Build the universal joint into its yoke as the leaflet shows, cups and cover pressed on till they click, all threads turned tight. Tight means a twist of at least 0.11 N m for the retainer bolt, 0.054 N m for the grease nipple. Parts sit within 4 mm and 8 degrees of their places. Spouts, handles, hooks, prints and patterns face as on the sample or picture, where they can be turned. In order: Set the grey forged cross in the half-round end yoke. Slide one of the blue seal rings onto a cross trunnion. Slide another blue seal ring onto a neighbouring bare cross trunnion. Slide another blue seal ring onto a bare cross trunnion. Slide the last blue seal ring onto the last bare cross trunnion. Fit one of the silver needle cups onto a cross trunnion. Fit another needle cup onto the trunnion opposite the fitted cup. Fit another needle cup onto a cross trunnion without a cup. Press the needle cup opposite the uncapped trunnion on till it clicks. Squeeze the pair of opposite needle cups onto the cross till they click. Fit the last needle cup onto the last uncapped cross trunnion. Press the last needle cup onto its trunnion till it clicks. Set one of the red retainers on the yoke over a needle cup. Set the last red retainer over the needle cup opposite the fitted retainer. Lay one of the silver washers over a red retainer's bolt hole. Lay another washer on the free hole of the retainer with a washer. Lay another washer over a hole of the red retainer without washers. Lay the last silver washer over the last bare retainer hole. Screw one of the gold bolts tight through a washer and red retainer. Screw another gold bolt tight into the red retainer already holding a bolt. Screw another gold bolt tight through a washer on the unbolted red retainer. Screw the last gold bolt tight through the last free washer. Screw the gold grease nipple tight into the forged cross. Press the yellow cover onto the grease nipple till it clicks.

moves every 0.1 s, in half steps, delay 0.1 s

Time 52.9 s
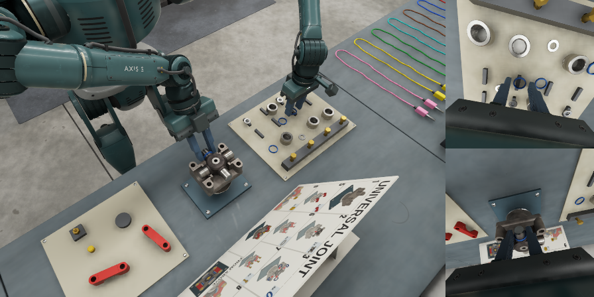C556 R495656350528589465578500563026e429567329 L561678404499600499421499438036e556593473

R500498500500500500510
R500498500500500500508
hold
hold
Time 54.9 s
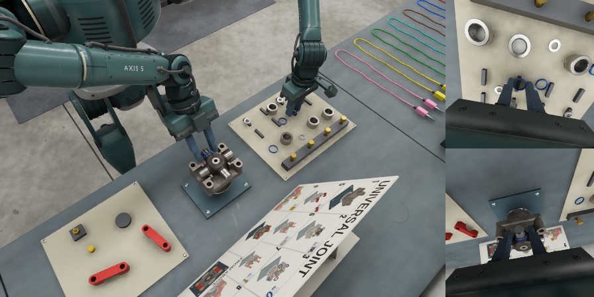C556 R495654350528589465578500563034e428565329 L561678404500600499421499438026e556593474

R506470504531530478500e457498477 L496436498
R508470504546542473500 L475434478494500508500
R510464507552548471500 L453440457487500517500
R512462507556550473500 L437444442483500523500
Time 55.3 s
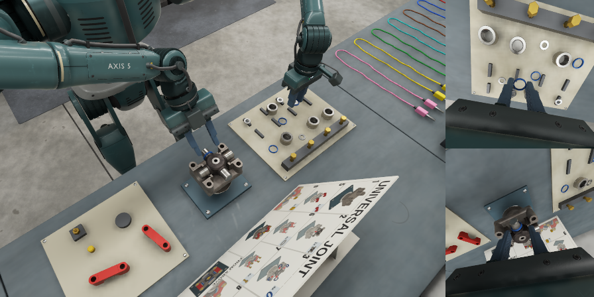C556 R496647351535591479588475540037e418567323 L558665401496600496422494438026e556590475

R512462507560550478500 L430444436482500525500
R512464507561550482500 L428444435482500525500e502482474
R512462507561548486500e457526479 L428444435480500525500
R514462507563548492500e465522484 L428446433480500525500
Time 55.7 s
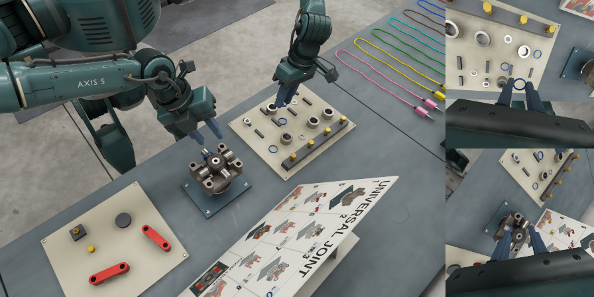C556 R499639352545589503589455490037e407573318 L544653388479596483424473440026e556587471

R514460507564546496500 L428446433480500527500
R514462507566546500500 L426448433480500527500
R514462507566544502500 L426450433480500525500
R512464507562538506500 L426452433480500525500
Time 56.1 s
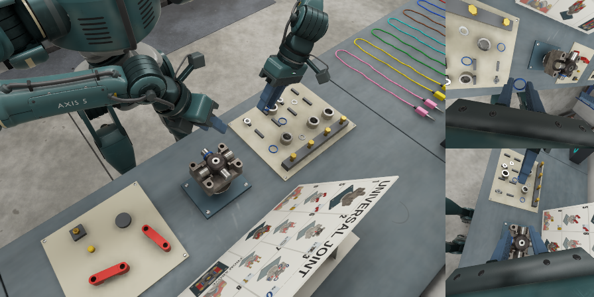C556 R502631354552581526576470443037e402579315 L529642374462588470431452446026e557586464

R512468505556532507500 L426454431480500525500
R510478505542522507500 L432462436483500523500
R508488502526514504500e496510498 L439470444485500519500
R504494500512506501500 L456480461489500515500
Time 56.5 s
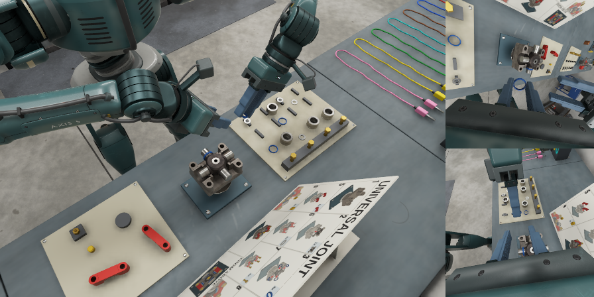C556 R504625355555572543563498422037e400584314 L514633360449576460440435453026e557587455

L471490476493498510500
L487496487
L496498496498500502500
L500500500
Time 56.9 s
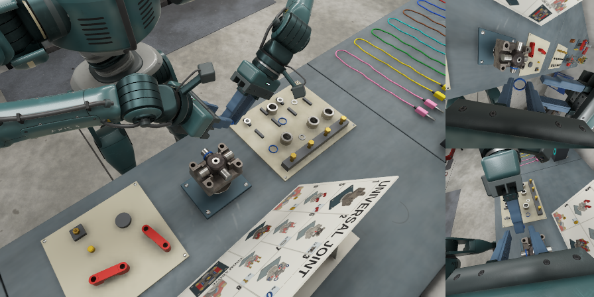C556 R505625355556570544562500421037e400584314 L509631356445571456445430456026e557588453

hold
hold
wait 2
R506506504500500502500
R511512509
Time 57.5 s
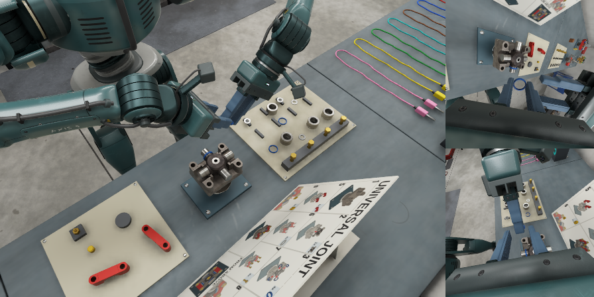C556 R505625355556570544562500421037e401584314 L509631356444571456445429456026e557588453

R515520513
R517522513
R515520513
R513516509
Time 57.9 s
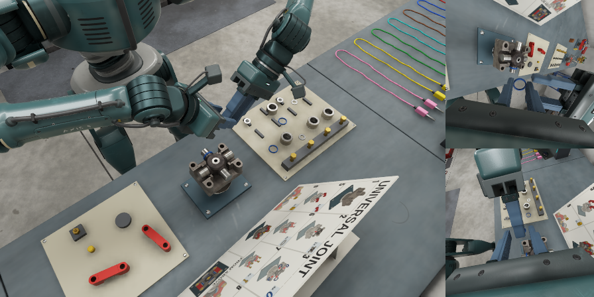C556 R508629358555571544562501421037e405585314 L509631356444571456445429456026e557588453

R508510506
hold
hold
R500500500500500500485
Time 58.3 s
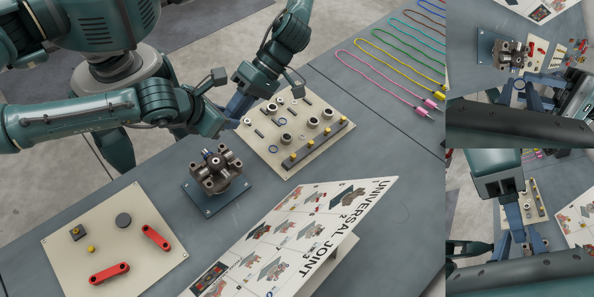C556 R509630359555571544562500421037e406586314 L509631356444571456445429456026e557588453

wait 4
L500500500
hold
hold
L500500500500500500510
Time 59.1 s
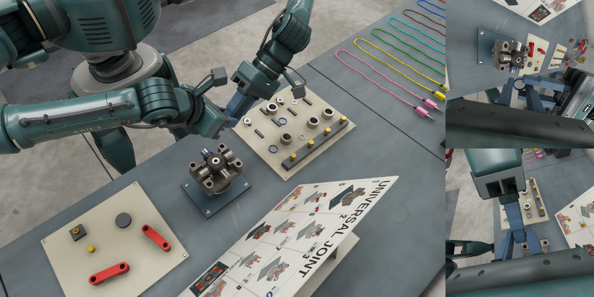C556 R509630359555571544562501422026e406586314 L509631356444571456445429456026e557588453

hold
hold
hold
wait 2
L504494504
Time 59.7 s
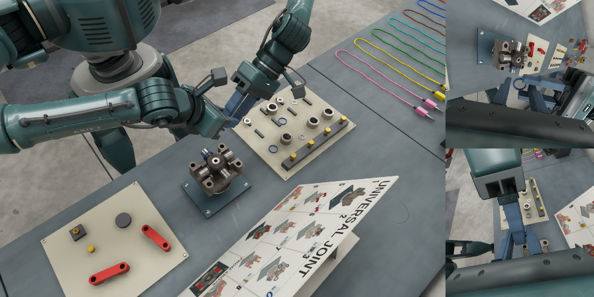C556 R509630359555571544562500421026e406586314 L509631356444571456445429456036e557588453

L513484511
L529488524508492499500
L550508541526478498500
R500498500498500502500 L563534554540466496500e498476534
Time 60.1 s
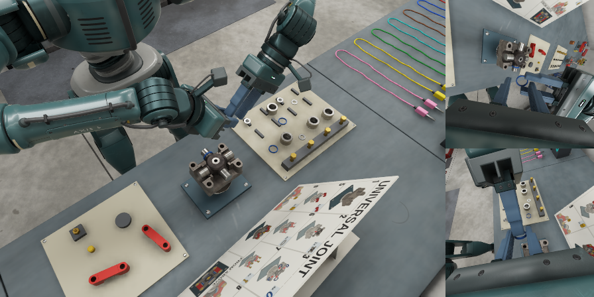C556 R509630359555571544562500421026e406586314 L514630361448574458448433447036e557587457

R504496498494500508500 L568558560546456495500
R508504497487500517500e533466514 L568574562549450491500
R516524495480500527500e557460524 L566582562549446489500
R518544493474500534500e576460535 L566584560545444487500
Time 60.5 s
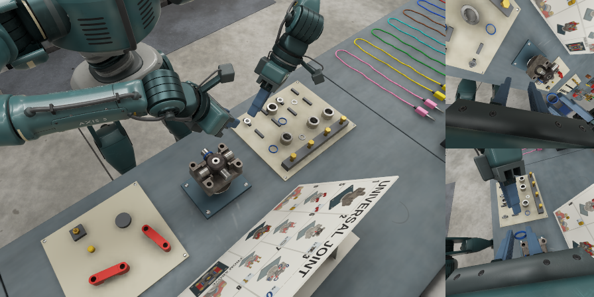C556 R511632358547580537562500422026e413580317 L528644373464589471470459414036e556583463

R517558489467500542500 L565584558541444485500
R515562487465500546500 L565582558537442482500
R513562487463502546500 L565582558535440480500
R509556489465502542500 L563580558531442480500e504520502
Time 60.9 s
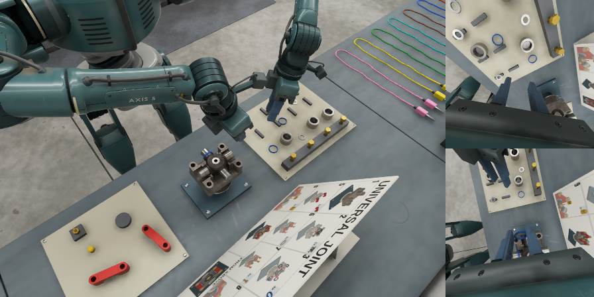C556 R514645355519597516562501421026e432576328 L542662386484598486506487401036e556584464

R505548488470500536500 L559570554527446478500e504526500
R501538490478500525500 L549554545519456481500e504530506
R496528494489500511500 L534534530513470487500e502522502
R496516496 L519518517506482492500
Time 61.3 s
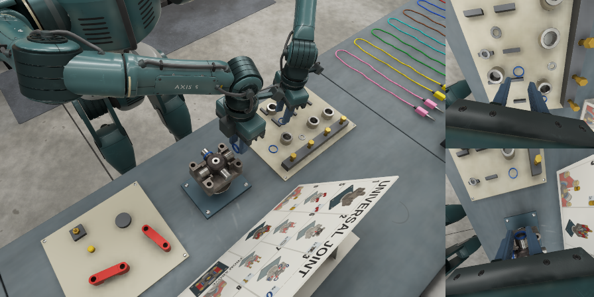C556 R514652353500600500562500421026e443577336 L551673395497600498535499406036e557588465

R498508498502500500500
L502500502500498498500
hold
hold
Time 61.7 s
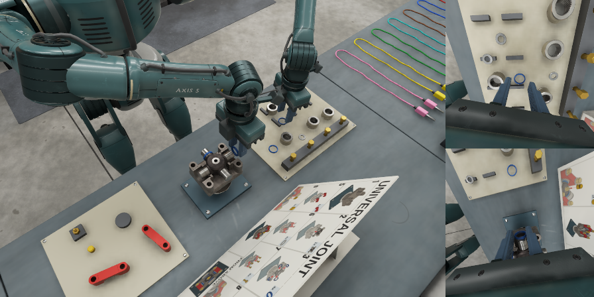C556 R514654353500600500562500421026e443578336 L553674396500600499540499408036e557590465

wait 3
R496500498498498502500
R492502496
R492502496498498502500
hold
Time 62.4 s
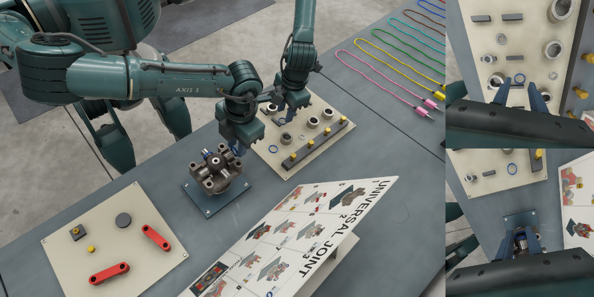C556 R513654353499600499562500422026e443578336 L553674396500600499540499408036e557590465

hold
hold
L500504500
L498508500
L498512498
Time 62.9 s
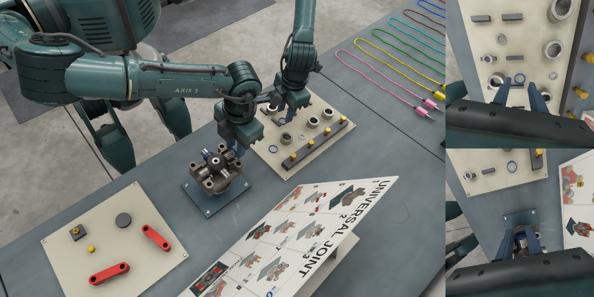C556 R513654352499600499563500422026e443578336 L553675396500600499540499408036e557590465

R500500498 L500512498
R498500498 L500512498
R496500496 L500512500
R494500496 L500512500
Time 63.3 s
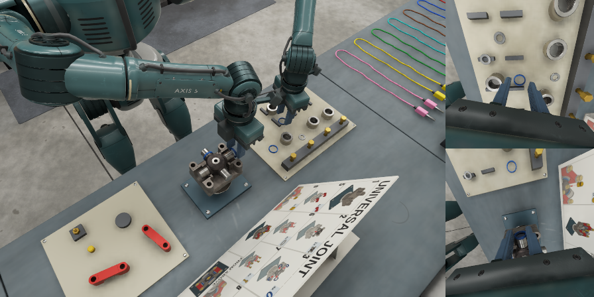C556 R513654352499600499563500422026e443578336 L553677396500600499540499408036e557591464

R494500496 L500512500
R494500496 L500512500
R494500496 L500512500
R492500494 L500512500
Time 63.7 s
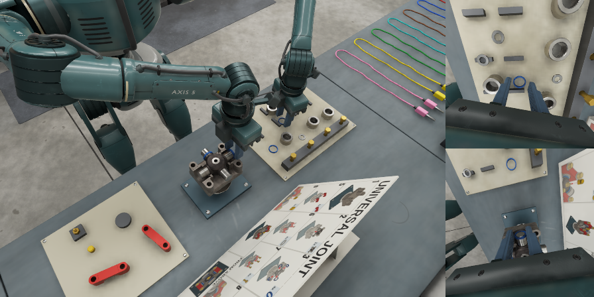C556 R511654351499600499563500422026e441577335 L553680396500600499540499408036e557592463

R492500494 L500510500
R492500494e492494496
R490500493e492492496
R490500493e490496493
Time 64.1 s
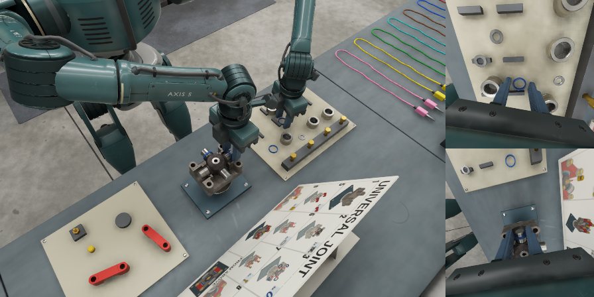C556 R510654350499600499563500422026e440576334 L553681396500600499540499408036e557592463

R492500494e492496496
R494500496
R498500498
hold
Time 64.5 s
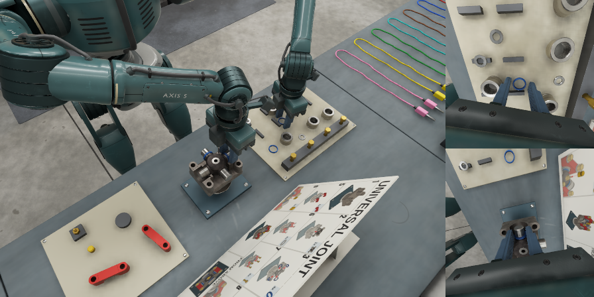C556 R508654349499600499563500422026e439576333 L553681396500600499540499408036e557592463

hold
R500500500500500500510 L500500500500500500486
R500500500500500500508
hold
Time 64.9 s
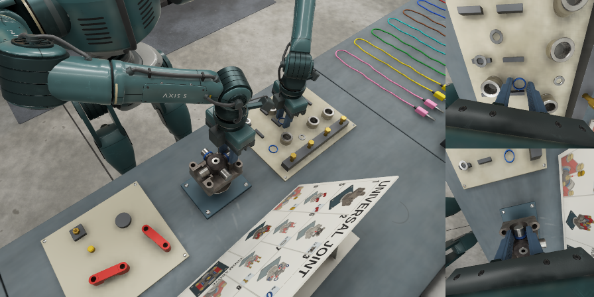C556 R508654349499600499563500422035e439576333 L553681396500600499540499408026e557592463

hold
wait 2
R500486500 L500488500
R500472500502500498500 L500472500
R500460504511500485503 L500450500
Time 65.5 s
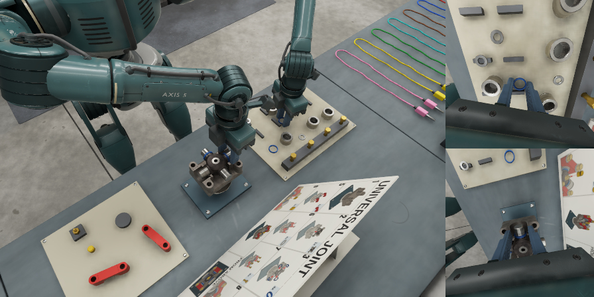C556 R508651349499600499563500422034e438575333 L553679396500600499540499408026e557591464

R499454510522500471500 L496434498498504502500
R495446512530500462500e417496447 L475428478491522509500
R493438514535500458500e407504446 L452432459483542519500
R493434514537500454500e403514450 L439434444477554523500
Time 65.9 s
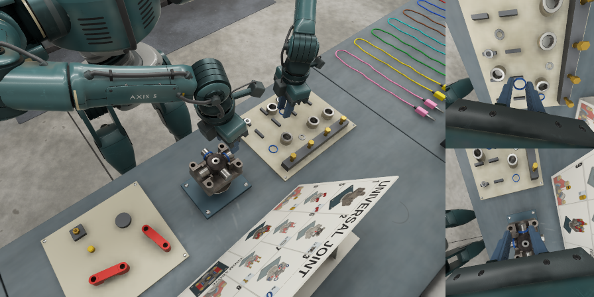C556 R508640351524595519562500422037e423574323 L548665392493600493526495403026e557588467

R491436515537500454500 L434434440471558522500
R489440513533500458500 L430434438467560520500
R487448513528500464500 L430434438465560518500
R489464509522500473500 L430434438461558516500e501498482
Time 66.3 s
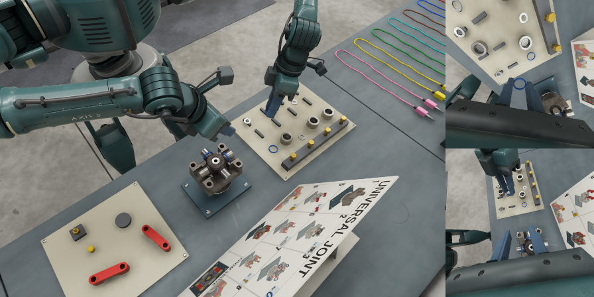C556 R506628354550577539562500421037e405580315 L534651379474594478486474404026e557587464

R492478507513500485500 L430436436457556513500e501500480
R496490504506500492500 L428438435455554511500e501504476
L428442435453550509500e500508468
L432448438455546507500
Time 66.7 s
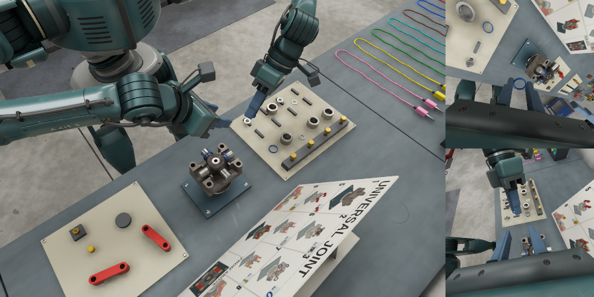C556 R504625355556570544562500421037e400583314 L519638365456582464456445429026e557588459

L439458444458540505500
L456474459468528504500
L472488474480516503500
L485496487490506501500
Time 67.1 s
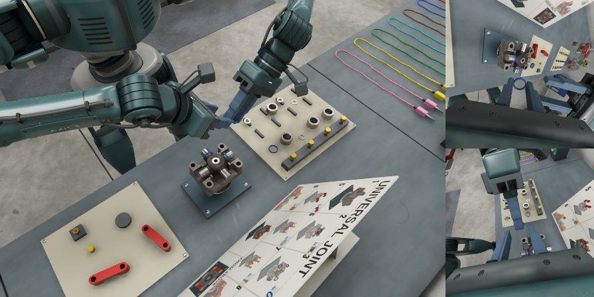C556 R504625355556570544562500421037e400583314 L509631356445571457445430455026e557591453

hold
hold
hold
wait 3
R504506504
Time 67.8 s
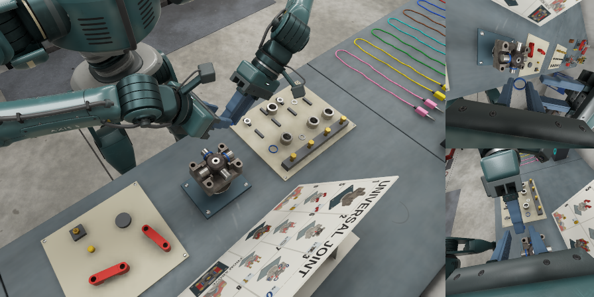C556 R504625355556570544562500421037e400583314 L509631356445571456445429456026e557591453

R509514509498498500500
R515520511
R519522513
R517522513
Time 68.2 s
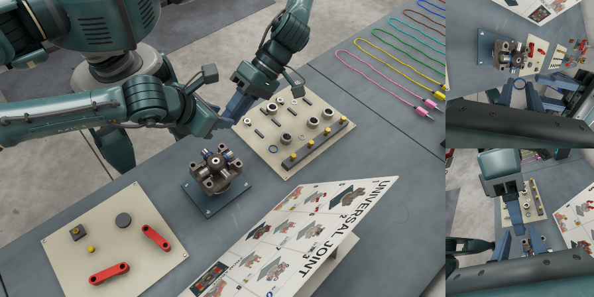C556 R507628357555571544563500422037e404584314 L509631356445571456445429456026e557591453

R513518511
R508510506
hold
hold
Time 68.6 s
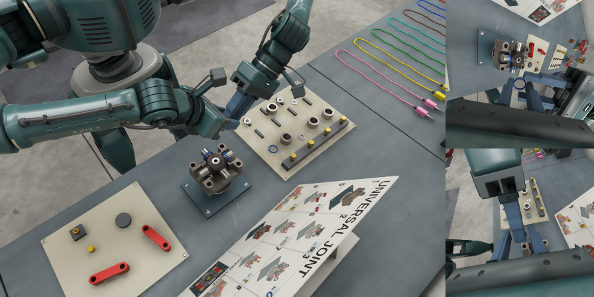C556 R509631359555571544563500422037e406585314 L509631356445571456445429456026e557591453

R500500500500500500485
hold
hold
hold
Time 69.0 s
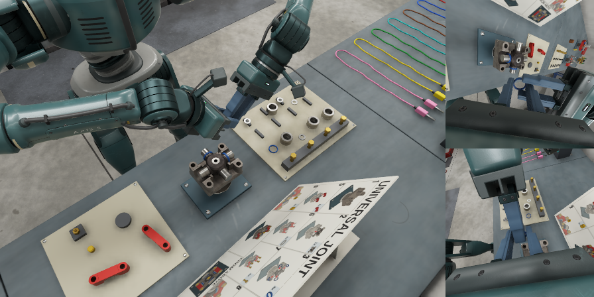C556 R509631359555571544563500422025e406585314 L509631356445571456445429456026e557591453

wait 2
L500500500500502500510
hold
L500500500500500500500
hold
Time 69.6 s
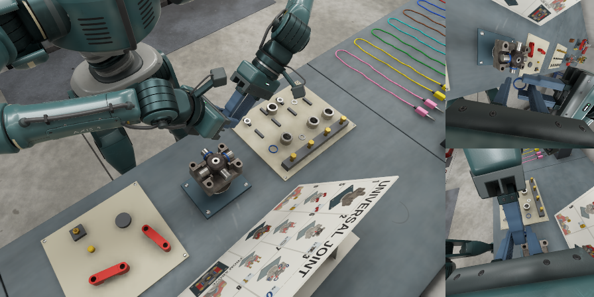C556 R509631359555571544563500422025e406585314 L509631356445571456444429456036e557591453

L506494504
L513484511
L529492518504500494500
L547518523513500483500
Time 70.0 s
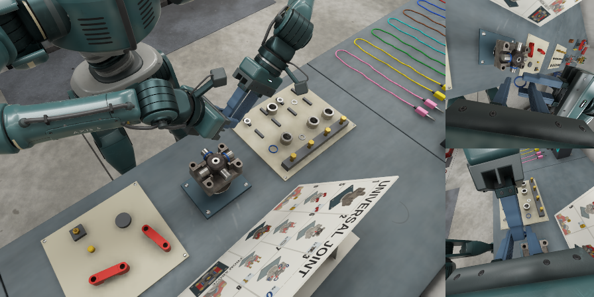C556 R509631359555571544563500422025e406585314 L511630358446572457443431456036e557590455

R498498498502504504500 L559552526522500473500
R496492496507512508500e502480504 L563580526526500468500
R491486489513524519500 L561596524526500466500
R483480481520540531500 L557600522526500464500
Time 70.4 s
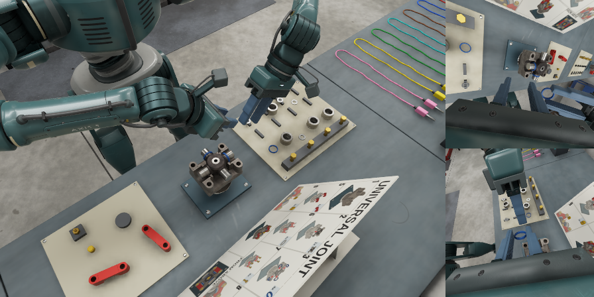C556 R508629358554573542555507417025e406582315 L524644363463588470431452446036e557590453

R476478472527554542500 L555600521528500464500e494498460
R468478466529562548500 L557598520528500464500e493496455
R464482462529568550500 L557592520526500466500
R464484462527572548500e489444517 L553584517524500469500
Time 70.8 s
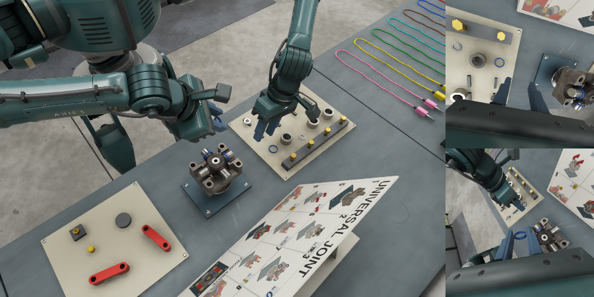C556 R502625351546582536509536407025e403572317 L535665367486598489423482439036e555590444

R464492462525576546500e489446519 L545564515520500475500
R462498460523578546500e491452519 L535538512513500483500
R463508458521580543500e495460520 L524516507507500488500
R466516460517580541500e501462520
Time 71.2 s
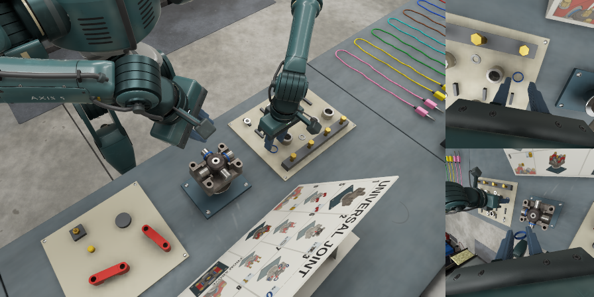C556 R495625342535590527448543426025e401562321 L543674370499600500422499438036e554592439

R470528464516580539500e509472517 L502500500
R476536468512582537500e513486511
R480546475510586535500e520500503
R485550481506586532500e524508499
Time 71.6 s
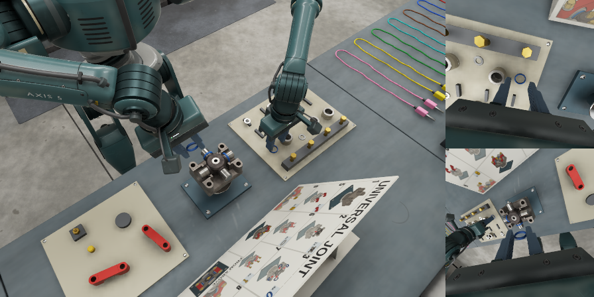C556 R489632335523596518407527474025e404558324 L543674370500600500422500438036e554591439

R491552485504586528500e532510502
R495552490502588526500e538512504
R497552492498590526500e542512507
R498552494497590524500e546514507
